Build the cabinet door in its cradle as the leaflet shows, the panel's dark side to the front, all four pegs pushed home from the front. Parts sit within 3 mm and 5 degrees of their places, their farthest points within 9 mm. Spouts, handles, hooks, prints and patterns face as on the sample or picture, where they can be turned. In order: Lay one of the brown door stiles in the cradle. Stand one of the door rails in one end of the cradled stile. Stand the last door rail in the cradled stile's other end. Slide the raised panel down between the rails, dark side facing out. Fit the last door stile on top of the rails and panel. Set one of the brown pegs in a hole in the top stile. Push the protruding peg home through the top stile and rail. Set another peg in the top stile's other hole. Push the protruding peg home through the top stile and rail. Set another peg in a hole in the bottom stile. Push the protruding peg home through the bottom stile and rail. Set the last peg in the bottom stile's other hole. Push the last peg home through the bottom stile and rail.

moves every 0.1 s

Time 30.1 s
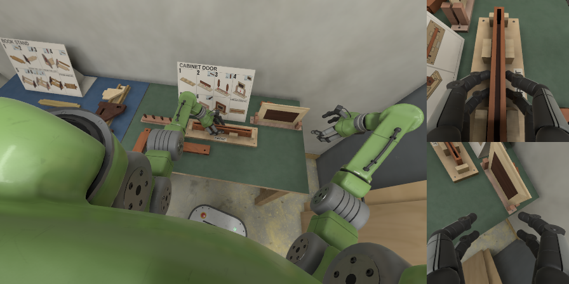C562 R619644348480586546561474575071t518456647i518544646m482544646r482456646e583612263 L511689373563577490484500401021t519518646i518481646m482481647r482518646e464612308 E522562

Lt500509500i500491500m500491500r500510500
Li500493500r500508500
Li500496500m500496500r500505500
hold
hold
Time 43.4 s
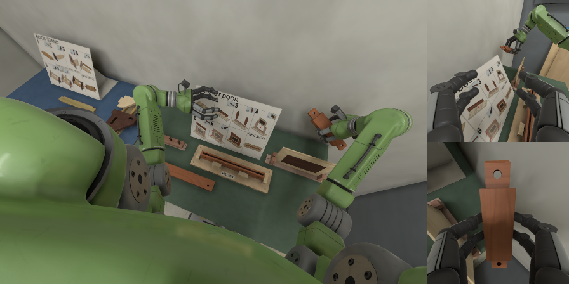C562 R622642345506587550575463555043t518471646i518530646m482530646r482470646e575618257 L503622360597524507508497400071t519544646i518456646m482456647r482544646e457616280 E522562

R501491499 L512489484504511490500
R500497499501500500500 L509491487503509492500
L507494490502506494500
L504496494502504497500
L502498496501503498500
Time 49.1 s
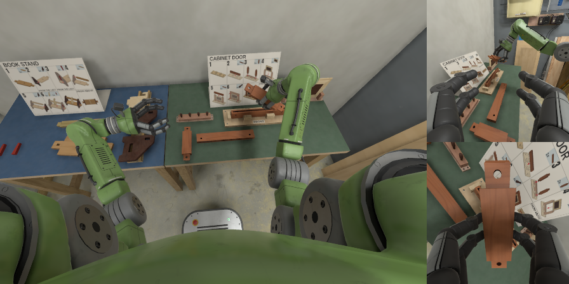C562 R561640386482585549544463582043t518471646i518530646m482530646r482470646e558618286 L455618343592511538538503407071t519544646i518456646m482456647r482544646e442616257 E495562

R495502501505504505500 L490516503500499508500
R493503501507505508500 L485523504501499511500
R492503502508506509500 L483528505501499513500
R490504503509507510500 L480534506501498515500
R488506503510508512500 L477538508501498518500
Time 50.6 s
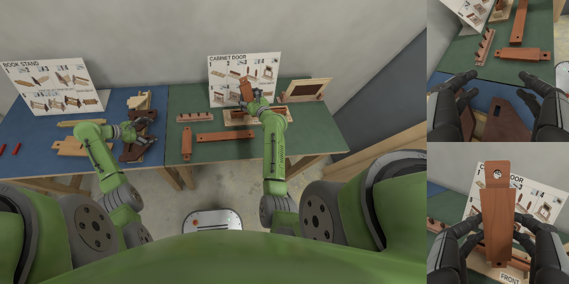C562 R544647394474535590589473536043t518471646i518530646m482530646r482470646e551634261 L426667355559568544531531410071t519544646i518456646m482456647r482544646e435624265 E495562

R487506504511509512500 L499502499500499502500
R487506504512508513500
R488506504511508513500
R489506505510508512500
R490507504509507510500
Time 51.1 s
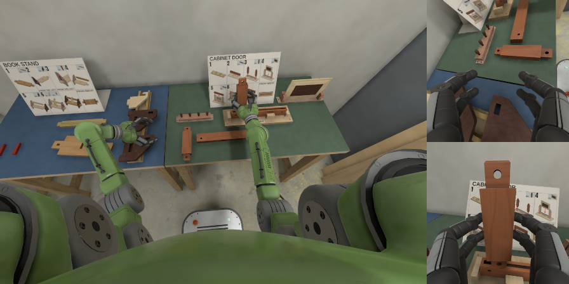C562 R536651397485510598598492516043t518471646i518530646m482530646r482470646e550637259 L425668355557569544531532410071t519544646i518456646m482456647r482544646e435624265 E495562

R492508503508506508500
R495508501505504506500
R497505500503502503500
R499503499
R500502499501500501500
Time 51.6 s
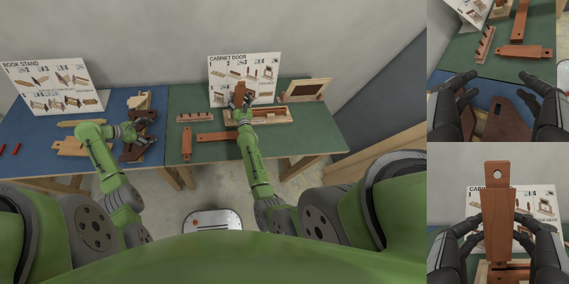C562 R534655398491501600600499509043t518471646i518530646m482530646r482470646e549642260 L425668355557569544531532410071t519544646i518456646m482456647r482544646e436624264 E495562

hold
R501499499500500500500
hold
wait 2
Rt500523493
R500499499t500531488i500455478m500455479r500544479
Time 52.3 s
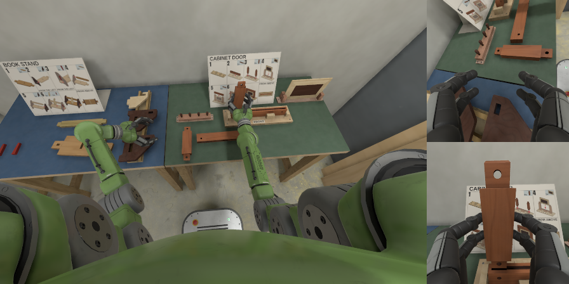C562 R534655398491500600600500509043t518471646i518530646m482530646r482470646e549642260 L425668355557569544531532410071t519544646i518456646m482456647r482544646e435624265 E495562

R500499499501500500500t500534486i500452475m500453476r500546476
R500500499r500547476
R500501499m500453476
R500502499501500500500
R500503499
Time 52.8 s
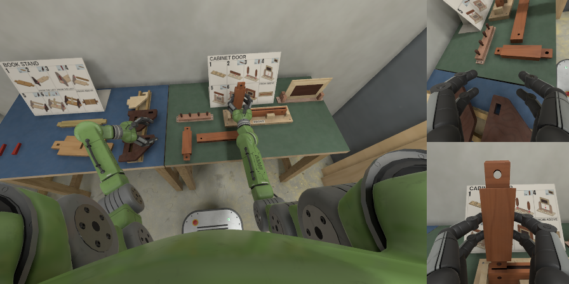C562 R534656398491499600600499509042t518471646i518530646m482529646r482471646e549642261 L425668355557569544531532410071t519544646i518456646m482456647r482544646e435624265 E495562

R500505499
R501504499
R501506498
R501507498
R501508499
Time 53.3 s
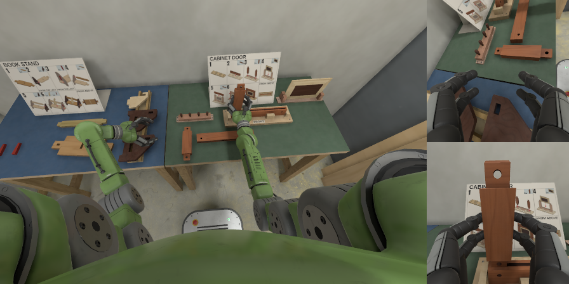C562 R534658399491499600600499509042t519471646i518530646m482529646r482471646e549642261 L425668355557569545531532410071t519544646i518456646m482456647r482544646e436624265 E495562

R501508499
R501508499
R501507498
R501507498
R501508498
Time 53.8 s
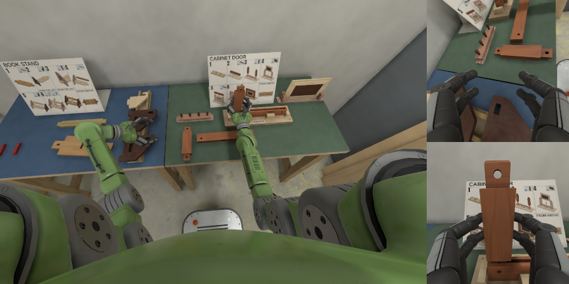C562 R534661398491499600600499509042t519471646i518530646m482529646r482471646e549642262 L425668355557569544531532410071t519544646i518456646m482456647r482544646e435624265 E495562

R501508498
R501509498
R501508499
R501508498
R501508498
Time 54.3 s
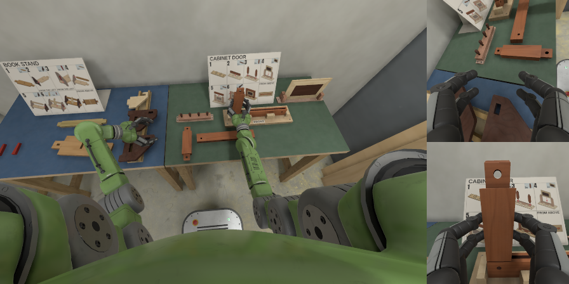C562 R534664398491498600600499509042t519471646i518530646m482529646r482471646e549642263 L425668355557569544531532410071t519544646i518456646m482456647r482544646e436624265 E495562

R501508498
R501509498
R501511498
R501514498 L501500500
R501516497
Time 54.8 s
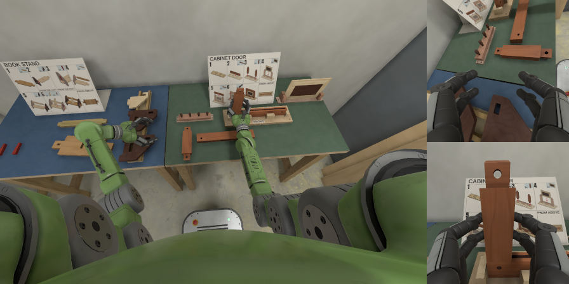C562 R534665400491497600600499509042t519471646i518530646m482529645r482471646e549642265 L425668355557569545531532411071t519544646i518456646m482456647r482544646e436624266 E495562

R501518497t500534485
R501521497
R501522497
R501523497
hold
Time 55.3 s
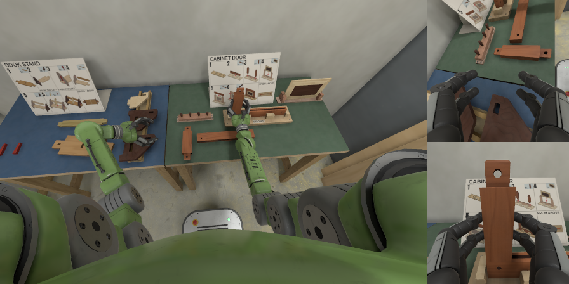C562 R534665400491496600600499509042t519471646i518530646m482529645r482471646e549642267 L425668356557569545531533411071t519544646i518456646m482456647r482544646e436624267 E495562

hold
R501519497
R501516496
R501512497
R501509497
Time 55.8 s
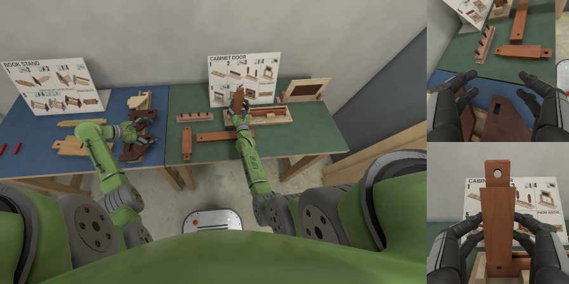C562 R534665399491498600600499509042t519471646i518530646m482529645r482471646e549642265 L425668355557569545531532411071t519544646i518456646m482456647r482544646e436624266 E495562

R501506496
R501503497
R501503497
hold
hold
R501499499500500500500
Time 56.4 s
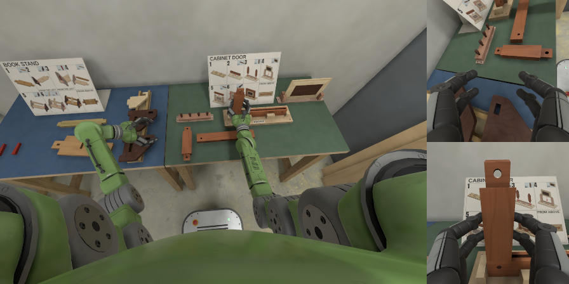C562 R534665398491498600600499509042t519471646i518530646m482529645r482471646e549642263 L425668355557569544531532410071t519544646i518456646m482456647r482544646e436624265 E495562

hold
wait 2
Rt499522493i500469489m500469489r500531489
Rt500504499i500494499m500494499r500506499
Rt500499500i500501500m500501500r500499500
Rt500499500i500501500m500501500r500499500
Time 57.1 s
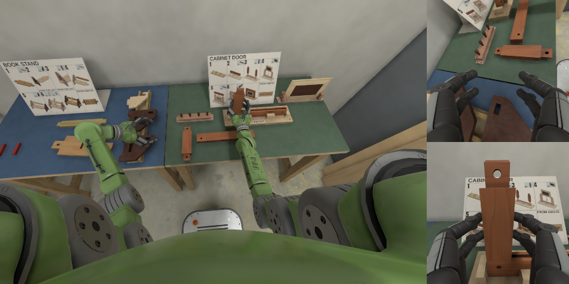C562 R534665398491499600600499509047t519469646i518532646m482532646r482468646e549642263 L425668355557569544531532410071t519544646i518456646m482456647r482544646e436624265 E495562

Rt500499500i500501500m500501500r500499500
Rt500499500i500501500m500501500r500499500
Rt500493500i500507500m500507500r500493500
Rt500491500i500509500m500509500r500491500
Rt500494500i500506500m500507500r500494500
Rm500503500
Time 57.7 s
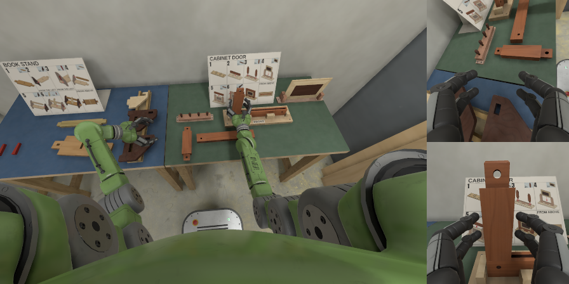C562 R534665398491498600600499509063t519460646i518540646m482540646r482460646e549642263 L425668355557569544531532410071t519544646i518456646m482456647r482544646e436624265 E495562

hold
Rt499500500
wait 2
R501500491t500496500i500504500m500504500r500496500
R501500483499500500500
R498498478498499499500
R495494477497497497500
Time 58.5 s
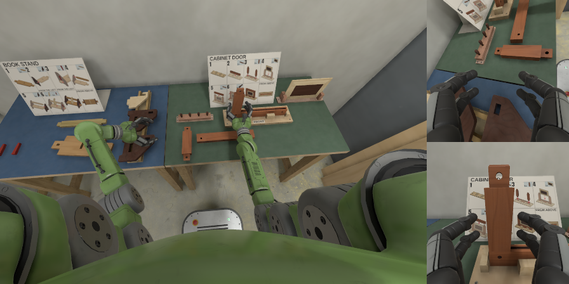C562 R533665391490501600599498510071t518457646i518543646m482544646r482457646e550643257 L425668355557569544531532410071t519544646i518456646m482456647r482544646e435624265 E495562

R491492477496495495500
R488491478496495494500
R483491479494493493500
R477489479492490491500
R474487481492487490500
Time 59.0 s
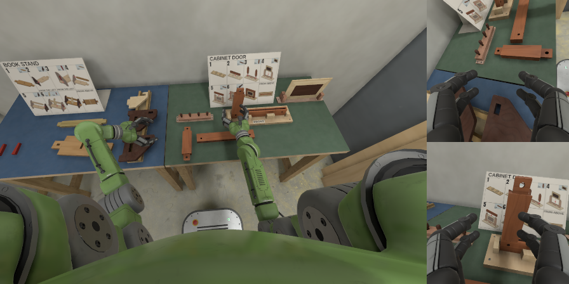C562 R525660380478515596596487524071t518456646i518544646m482544646r482457646e552643245 L425668355557569544531532410071t519544646i518456646m482456647r482544646e435624265 E495562

R473488482493486489500
R474489485494485489500
R476490487494485490500
R477492489495485490500
R478493490496484490500
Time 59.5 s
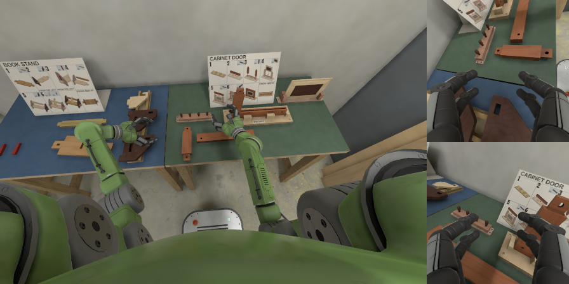C562 R511656373458531586582472550071t518456646i518544646m482544646r482457646e552642243 L425668355557569544531532410071t519544646i518456646m482456647r482544646e435624265 E495562

R479494492496484490500
R480494493497483491500
R481497494498483491500
R482497495498483491500
R482498496499483491500
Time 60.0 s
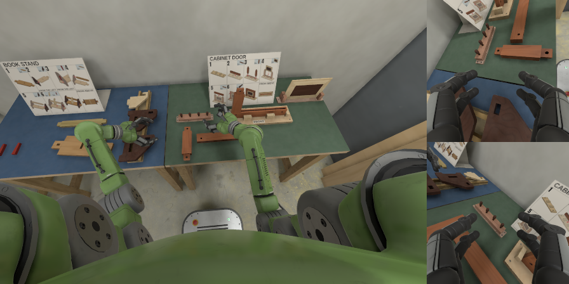C562 R501654370443542570560463571071t518456646i518544646m482544646r482457646e551642251 L425668355557569544531532410071t519544646i518456646m482456647r482544646e435624265 E495562

R483498496499483491500
R484499496500483491500
R485500497500483491500
R485501498501483492500
R486501498501483492500
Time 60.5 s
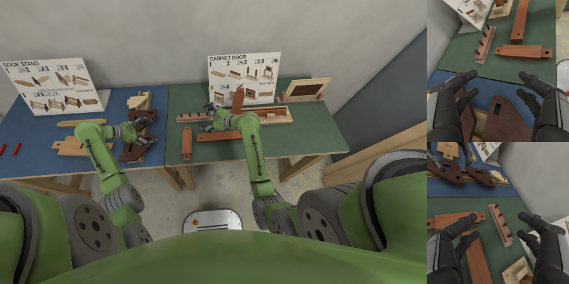C562 R491655367430553549526455585071t518456646i518544646m482544646r482457646e549641262 L425668355557569544531532410071t519544646i518456646m482456647r482544646e436624265 E495562

R486502498501483492500
R487502498501483492500
R487503498502483492500
R488504498503483492500
R488504498503483492500
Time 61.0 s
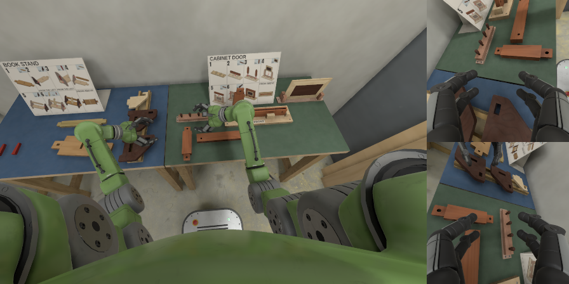C562 R483657366427562529491450586071t518456646i518544646m482544646r482457646e546638274 L425668355557569544531532410071t519544646i518456646m482456647r482544646e436624264 E495562

R489504497503483492500
R489505497504483492500
R489506497504483492500
R490506497504483492500
R491507496504484492500
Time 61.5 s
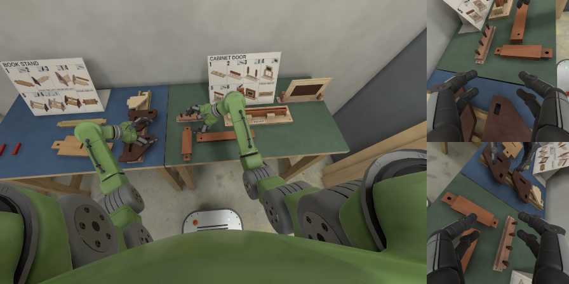C562 R477661364431571511458448574071t518456646i518544646m482544646r482457646e542634284 L425668355557569544531532410071t519544646i518456646m482456647r482544646e436624264 E495562

R491507495505484493500
R491508494505483493500
R492508494506483493500
R492509493506484493500
R493510492507484493500
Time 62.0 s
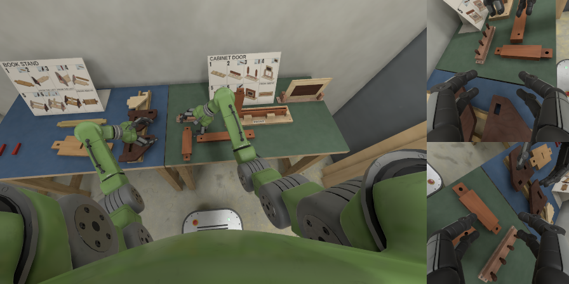C562 R473666361439579499432448552071t518456646i518544646m482544646r482457646e537631290 L425668355557569544531532410071t519544646i518456646m482456647r482544646e436624264 E495562

R493510491507484493500
R494510490507484493500
R494510489508484494500
R495511487509484494500
R496512485509485494500
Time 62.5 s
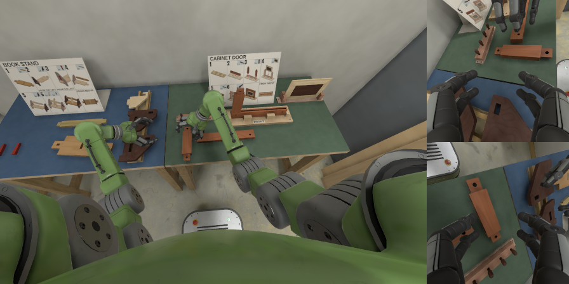C562 R469672355450587495415452521071t518456646i518544646m482544646r482457646e533630290 L425668355557569544531532410071t519544646i518456646m482456647r482544646e436624264 E495562

R497512485509486495500
R497511485509487496500
R498510487507489496500
R499507490505492497500
R499504493504495499500
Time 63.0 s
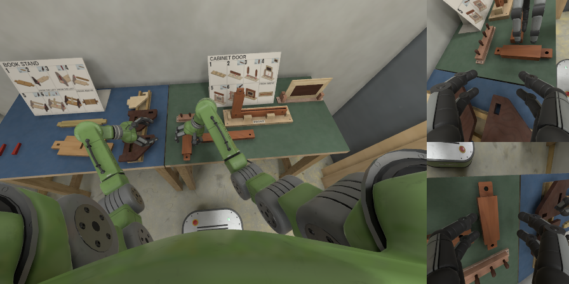C562 R468678350457590497410457498071t518456646i518544646m482544646r482457646e532633285 L425668355557569544531532410071t519544646i518456646m482456647r482544646e436624265 E495562

R500503495502497500500
hold
hold
R501499499501500500500
hold
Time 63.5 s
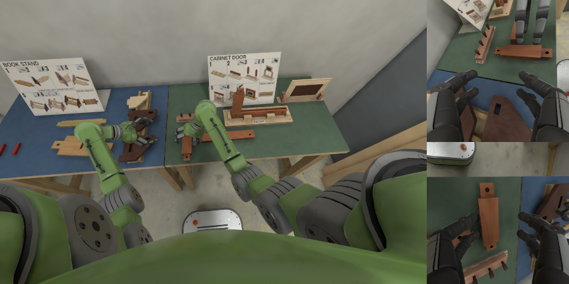C562 R468679348457590498410457494071t518456646i518544646m482544646r482457646e532633283 L425668355557569544531532410071t519544646i518456646m482456647r482544646e436624264 E495562

R500500499500500499500t500504500i500496500m500496500r500503500
R499503500500500495500t500505500i500493500m500493500r500507500
R499506499501500491500t500514499i500480498m500480498r500520498
R498509498501500488500t500504500i500495500m500494500r500506500
R496511499501500486500t500497501i500504501m500504501r500496501
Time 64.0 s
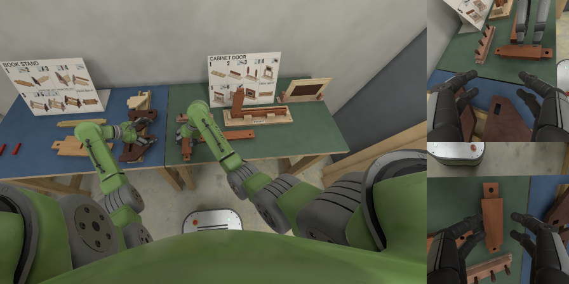C562 R467682349471596498405471494050t518466646i518532646m482531645r482468646e529632285 L425668355557569544531532410071t519544646i518456646m482456647r482544646e436624264 E495562

R496513499501500485500
R496514499501500484500t500496500
R497514499501500486500
R497514499501500488500
R499516498501500491500
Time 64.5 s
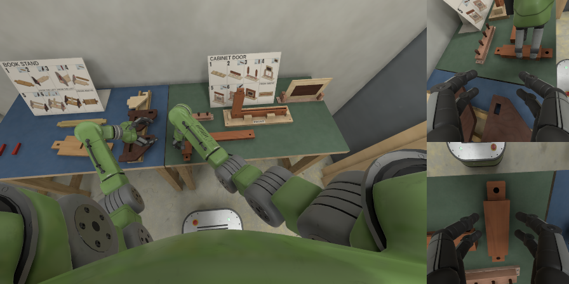C562 R466690348496600500400496494063t518460646i518539647m482539647r482461647e519626289 L426668355557569544531532410071t519544646i518456646m482456647r482544646e436624264 E495562

R499515498501500494500
R500513499
R501511499
R501508499
R501505499500501500500
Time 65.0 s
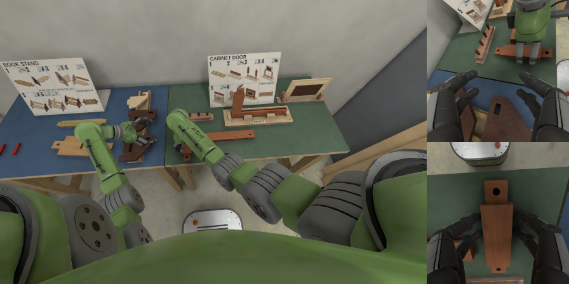C562 R465697348500600500400500494063t518460646i518539647m482539647r482461647e516624290 L426668355557569544531532410071t519544646i518456646m482456647r482544646e436624264 E495562

hold
hold
Rt500501500i500499500m500499500r500501500
Rt500505500i500495500m500495500r500505500
hold
Rt500505500i500495500m500495500r500505500
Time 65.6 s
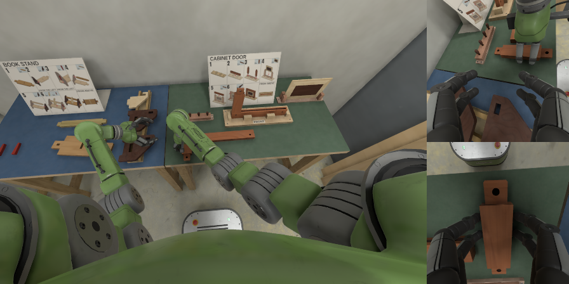C562 R466697348500600500400500494055t518464646i518535647m482536647r482465647e516624291 L426668355557569544531532410071t519544646i518456646m482456647r482544646e436624264 E495562

Rt500505500i500494500m500495500r500505500
Rt500505500i500494500m500495500r500505500
Rt500505500i500494500m500495500r500505500
Rt500501500i500498500m500499500r500502500
Rt500510497i500484495m500485496r500515496
Rt500519495i500471490m500472491r500528491
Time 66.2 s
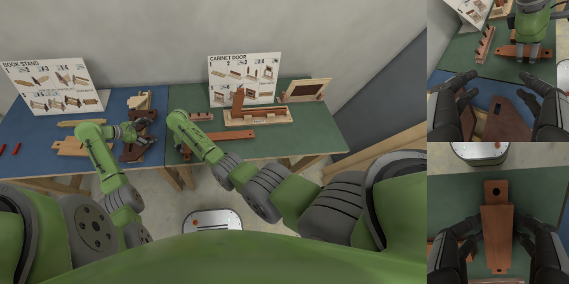C562 R466697348500600500400500494045t518469646i518530647m482531646r482469647e516624291 L426668355557569544531532410071t519544646i518456646m482456647r482544646e436624264 E495562

Rt500525492i500463485m500464486r500535486
Ri500465486m500466487
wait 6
R502492499
R503486499
R505482500500501502500
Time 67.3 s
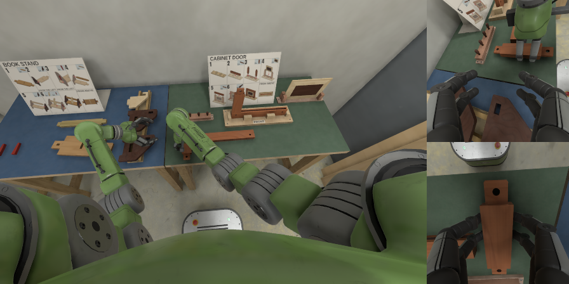C562 R466695348500600500400500495044t518470646i518530646m482530646r482470646e517625290 L426668355557569544531532410071t519544646i518456646m482456647r482544646e436624264 E495562

R508481501500503503500
R513480502500506506500
R517480504500509508500
R522483505499512510500
R525485506499513512500
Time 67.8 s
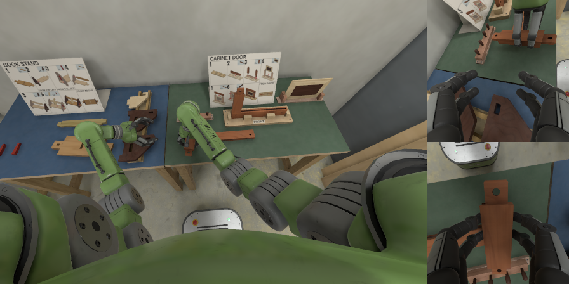C562 R472685350488599501401488508044t518470646i518530646m482530646r482470646e525629287 L426668355557569544531532410071t519544646i518456646m482456647r482544646e436624264 E495562

R527487506499514513500
R527487506499514513500
R527487506499514513500
R527487506499514513500
R527487506499513513500
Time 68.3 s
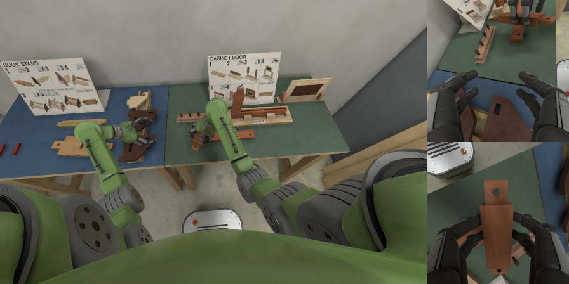C562 R486678354465593505412465533044t518470646i518530646m482530646r482470646e538635281 L425668355557569544531532410071t519544646i518456646m482456647r482544646e436624264 E495562

R527487507499513514500
R527487507499514514500
R527487507499514513500
R526487507499514513500
R526487507500514513500
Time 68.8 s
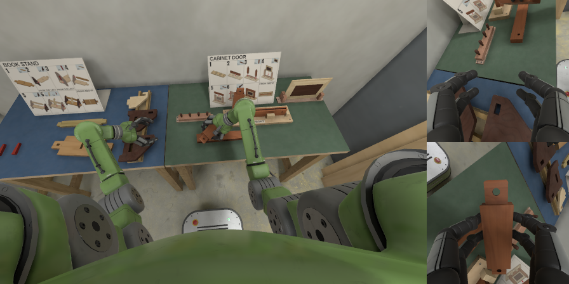C562 R499671359445582515435447553044t518470646i518530646m482530646r482470646e546637276 L425668355557569544531532410071t519544646i518456646m482456647r482544646e436624264 E495562

R527488507500514513500
R527488507499513513500
R527487508499513514500
R527487508499514514500
R527487509500514513500
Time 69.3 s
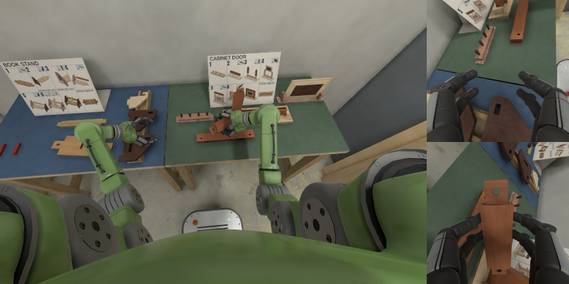C562 R513664364432567529465435568044t518470646i518530646m482530646r482470646e552639270 L425668355557569544531532410071t519544646i518456646m482456647r482544646e435624265 E495562

R526488509500514513500
R527489509499514514500
R527489509499513514500
R528489509499513513500
R528489509499514513500
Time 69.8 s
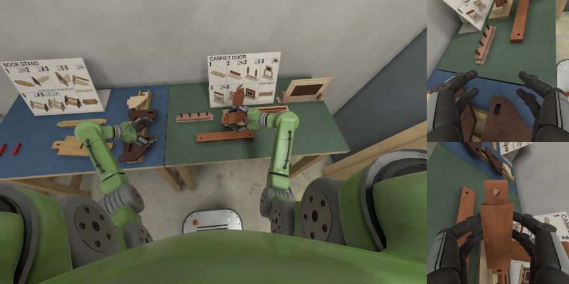C562 R525658369426551544496432573044t518470646i518530646m482530646r482470646e555640267 L425668355557569544531532410071t519544646i518456646m482456647r482544646e435624265 E495562

R528489510500514513500
R528489510500514513500
R528490511499514514500
R529491511499514514500
R530490511500514513500
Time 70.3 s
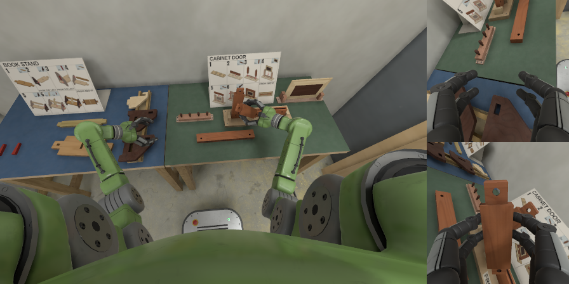C562 R542652377430532564535438570044t518470646i518530646m482530646r482470646e557640266 L425668355557569544531532410071t519544646i518456646m482456647r482544646e435624265 E495562

R530491511500514513500
R530492512499514513500
R531492513499514514500
R532492513500514514500
R532493513500514513500
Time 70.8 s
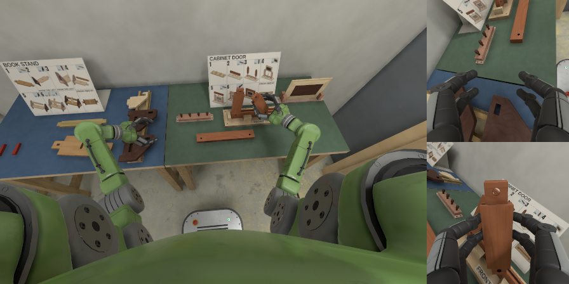C562 R559647385442517580566452558044t518470646i518530646m482530646r482470646e559640266 L425668355557569544531532410071t519544646i518456646m482456647r482544646e435624265 E495562

R533494514499514513500
R534494514499514513500
R534495514500514513500
R535496515500514513500
R536496516500515513500
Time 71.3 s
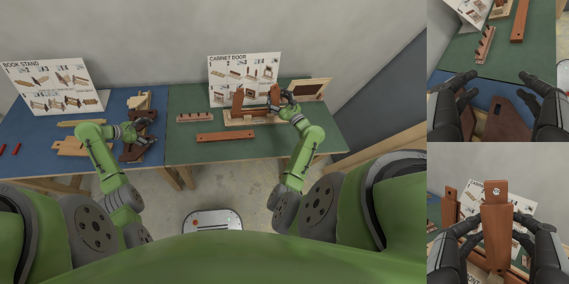C562 R575645392459507591586469541044t518470646i518530646m482530646r482470646e562639270 L425668355557569544531532410071t519544646i518456646m482456647r482544646e435624265 E495562

R536498515499515513500
R536499515500514513500
R536500515500513512500
R532502513500512511500
R525504511500510509500
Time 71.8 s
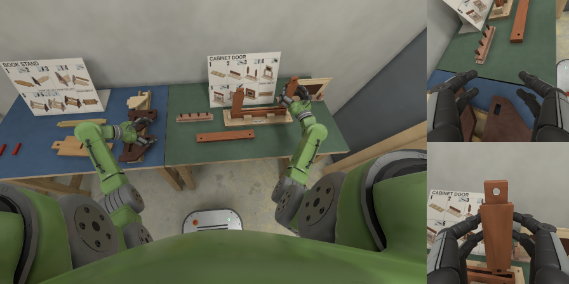C562 R597644402483500599598494517044t518470646i518530646m482530646r482470646e566637275 L425668355557569544531532410071t519544646i518456646m482456647r482544646e435624264 E495562

R516505507500507506500
R510504504500505503500
R505503502
R501502500
hold
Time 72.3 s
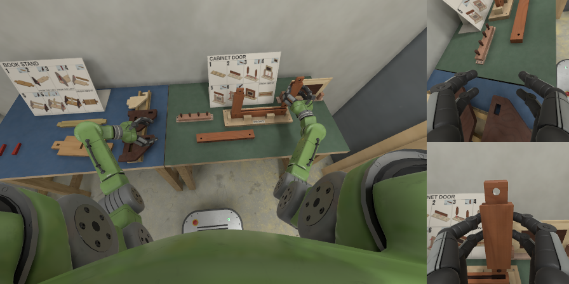C562 R603647405491499600600500509044t518470646i518530646m482530646r482470646e568636278 L425668355557569544531532410071t519544646i518456646m482456647r482544646e435624264 E495562

hold
hold
Rt500524491r500533488
R499499499500500501500
R500500499t500533486i500454477m500455478r500544479
R500501499t500535485i500452475m500452476r500547477
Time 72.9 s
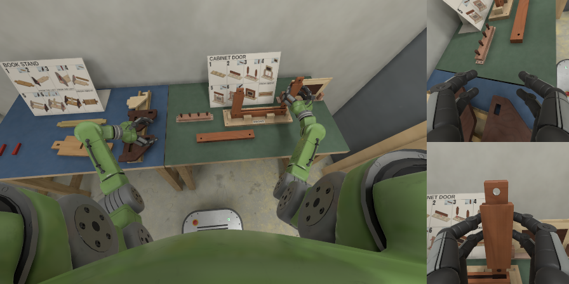C562 R603647405491500600600500509043t518470646i518530646m482530646r482470646e568636278 L425668355557569544531532410071t519544646i518456646m482456647r482544646e435624264 E495562

R501502498t500535484i500451474m500452475r500547476
R501504498
R501505499
R500504499
R499504499
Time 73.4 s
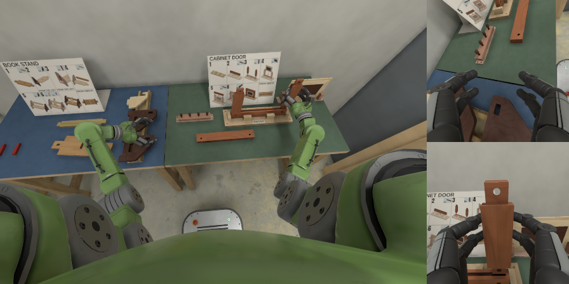C562 R603650405491500600600501509043t518471645i518530646m482530646r482471646e568636278 L425668355557569544531532410071t519544646i518456646m482456647r482544646e435624264 E495562

R499505499
R499505499
R500506498
R500507499
R500508499
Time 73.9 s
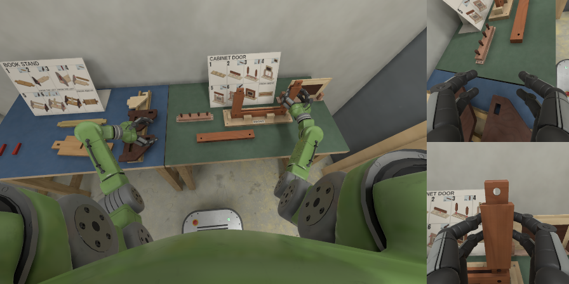C562 R603652405491499600600501509043t518471645i518530646m482530646r482471646e569636279 L425668355557569545531532411071t519544646i518456646m482456647r482544646e435624265 E495562

R500509499
R500509499
R500508499
R499508498
R499509498
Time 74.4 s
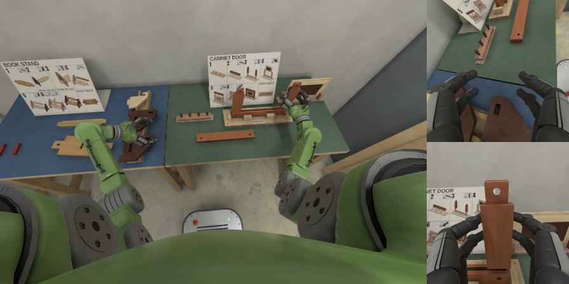C562 R603655405491499600600501509043t518471645i518530646m482530646r482471646e569636280 L425668355557569544531532410071t519544646i518456646m482456647r482544646e435624265 E495562

R500509499
R500509499
R500509499
R500508498
R500508498
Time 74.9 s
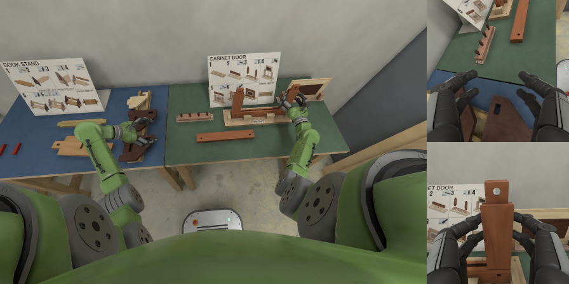C562 R603658405491499600600500509043t518471645i518530646m482530646r482471646e569635280 L425668355557569544531532410071t519544646i518456646m482456647r482544646e435624265 E495562

R500509499
R499509499
R499511498
R500514498
R500516498
